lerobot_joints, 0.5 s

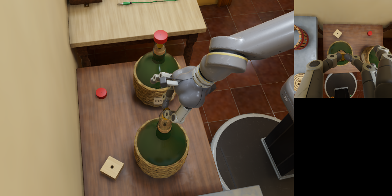R joints -35 7 -37 110 -14 46 85, 622 -20 434, 40 -10 -91, -12 -99 5, 6, tips 0 -15 175, 30 94 176, 0 13 178, -30 96 176. Torso joints 700. Base. Camera 793 376 1210, -13 -49 -86, -97 22 2
{"j1.pos": -35.0, "j2.pos": 7.5, "j3.pos": -36.6, "j4.pos": 110.4, "j5.pos": -13.9, "j6.pos": 46.1, "j7.pos": 85.2, "grip.pos": 4, "thumb_x.pos": 0.0, "thumb_y.pos": -15.5, "thumb_z.pos": 175.3, "index_x.pos": 30.3, "index_y.pos": 94.4, "index_z.pos": 176.4, "middle_x.pos": 0.0, "middle_y.pos": 13.4, "middle_z.pos": 177.9, "ring_x.pos": -30.3, "ring_y.pos": 95.5, "ring_z.pos": 175.9, "t1.pos": 699.6, "forward.pos": 0.0, "left.pos": 0.0, "turn_left.pos": 0.0}

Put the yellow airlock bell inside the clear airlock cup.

{"j1.pos": -34.2, "j2.pos": 9.2, "j3.pos": -36.1, "j4.pos": 113.1, "j5.pos": -11.0, "j6.pos": 41.1, "j7.pos": 85.7, "grip.pos": 0, "thumb_x.pos": 0.0, "thumb_y.pos": -9.5, "thumb_z.pos": 173.4, "index_x.pos": 30.3, "index_y.pos": 94.1, "index_z.pos": 176.5, "middle_x.pos": 0.0, "middle_y.pos": 2.3, "middle_z.pos": 173.7, "ring_x.pos": -30.3, "ring_y.pos": 95.6, "ring_z.pos": 175.8, "t1.pos": 699.6, "forward.pos": 0.0, "left.pos": 0.0, "turn_left.pos": 0.0}
